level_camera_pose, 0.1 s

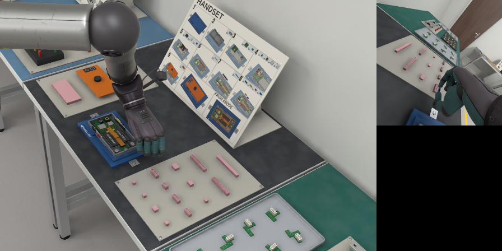R -27 925 973, 5 100 -8, 57 -9 -81, 5, tips 17 31 106, 18 59 108, 6 43 72, -9 41 64, -21 39 58. Base. Camera 979, 5 64 76, 100 -7 0
R493731493505600492557491419005t500500500i500500500m500500500r500500500l500500500 B500500500

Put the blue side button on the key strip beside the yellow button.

R484732508507599489557487419004i500499500
